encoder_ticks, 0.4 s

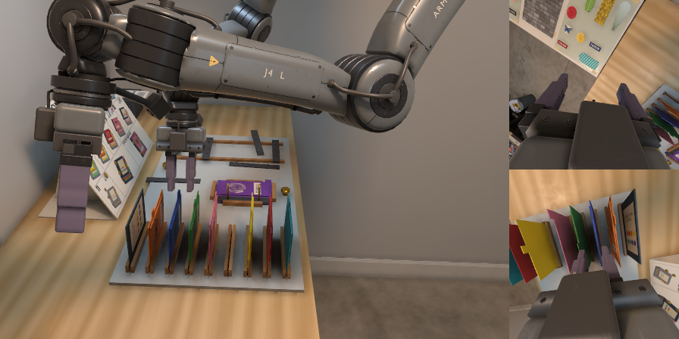R joints 11 19 -34 90 -60 -54 33, 404 -66 977, 15 30 -94, 88 -47 -1, 29. L joints 33 9 -11 80 -28 -99 24, 635 266 1177, 25 28 -93, -12 -94 -31, 94. Torso joints 785. Base. Camera 657 779 1496, -39 -78 -48, -90 43 4
2169,2264,1666,3077,1369,1434,2423,29,2424,2149,1924,2953,1733,921,2320,94,785,0,0,2048

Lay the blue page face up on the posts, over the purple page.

2182,2259,1656,3059,1383,1446,2397,29,2424,2149,1925,2953,1733,921,2320,94,785,0,0,2048
